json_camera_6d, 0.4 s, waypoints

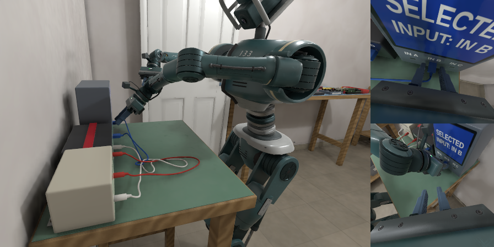R -184 -161 964, -17 89 -42, -98 -11 16, 24. L -283 -14 858, -71 71 0, -33 -33 88, 34. Base. Camera 1238, 5 -94 -33
{"right": {"position": [-0.184, -0.161, 0.964], "rotation": [-0.099, -0.442, -0.892, -0.980, -0.112, 0.164], "gripper": 0.024}, "left": {"position": [-0.283, -0.014, 0.858], "rotation": [-0.627, -0.623, -0.468, -0.330, -0.332, 0.884], "gripper": 0.034}, "base": [0.000, 0.000, 0.000]}

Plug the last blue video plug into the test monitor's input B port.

{"right": {"position": [-0.184, -0.162, 0.964], "rotation": [-0.099, -0.442, -0.891, -0.980, -0.112, 0.164], "gripper": 0.060}, "left": {"position": [-0.272, -0.026, 0.857], "rotation": [-0.629, -0.625, -0.462, -0.321, -0.333, 0.887], "gripper": 0.034}, "base": [0.000, 0.000, 0.000]}
